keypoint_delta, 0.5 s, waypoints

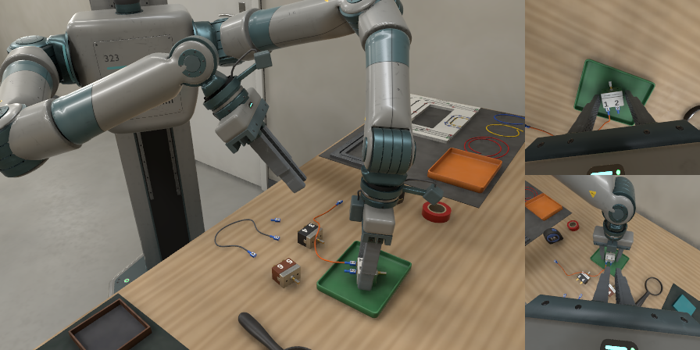R 41 386 633, 59 80 -10, -17 0 -99, 12. L 170 585 620, -7 100 1, -18 0 -98, 60. Camera 608, -2 51 86, 100 4 0

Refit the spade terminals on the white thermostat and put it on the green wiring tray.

R500500500500500500500500500 L490429520500500500500500500
